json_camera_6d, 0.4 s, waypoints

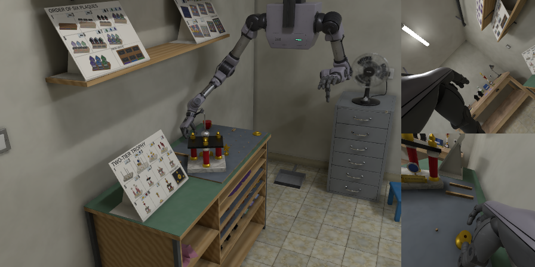R -61 29 2378, 27 95 16, -73 31 -60, 23, tips 15 20 108, 23 73 110, 5 44 74, -11 40 66, -27 38 59. L 619 -198 1847, -29 88 -38, 51 48 71, 96, tips 15 12 123, 26 -105 124, 5 -106 125, -16 -106 122, -40 -102 103. Base. Camera 975, -4 -92 -38
{"right": {"position": [-0.061, 0.029, 2.378], "rotation": [0.624, -0.044, -0.780, -0.734, 0.310, -0.604], "gripper": 0.023, "thumb": [0.015, 0.020, 0.108], "index": [0.023, 0.073, 0.110], "middle": [0.005, 0.044, 0.074], "ring": [-0.011, 0.040, 0.066], "little": [-0.027, 0.038, 0.059]}, "left": {"position": [0.619, -0.198, 1.847], "rotation": [-0.808, -0.013, 0.590, 0.513, 0.478, 0.713], "gripper": 0.096, "thumb": [0.015, 0.012, 0.123], "index": [0.026, -0.105, 0.124], "middle": [0.005, -0.106, 0.125], "ring": [-0.016, -0.106, 0.122], "little": [-0.040, -0.102, 0.103]}, "base": [0.000, 0.000, 0.000]}

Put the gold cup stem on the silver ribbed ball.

{"right": {"position": [-0.060, 0.051, 2.387], "rotation": [0.624, -0.043, -0.780, -0.734, 0.310, -0.604], "gripper": 0.023, "thumb": [0.015, 0.020, 0.108], "index": [0.024, 0.073, 0.109], "middle": [0.005, 0.044, 0.074], "ring": [-0.011, 0.040, 0.067], "little": [-0.027, 0.038, 0.059]}, "left": {"position": [0.619, -0.198, 1.847], "rotation": [-0.808, -0.013, 0.589, 0.513, 0.478, 0.713], "gripper": 0.096, "thumb": [0.015, 0.012, 0.123], "index": [0.026, -0.105, 0.124], "middle": [0.005, -0.106, 0.125], "ring": [-0.016, -0.106, 0.122], "little": [-0.040, -0.102, 0.103]}, "base": [0.000, 0.000, 0.000]}
